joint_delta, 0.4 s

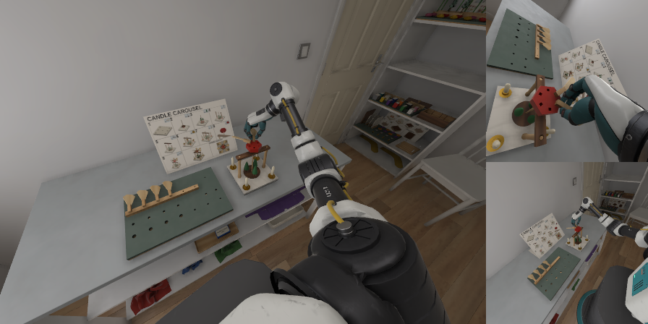R joints 42 46 76 74 -96 -54, 530 -454 222, 7 2 -100, 61 79 6, 8, tips 15 35 124, 23 57 125, 6 58 125, -10 43 56, -22 42 51. Torso joints 361. Base. Head -36 45. Camera 72 -54 683, 56 -41 -72, -59 -81 1

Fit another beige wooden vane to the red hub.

R515503504502485511514t500492500i500508500m500508500r500498503l500500503
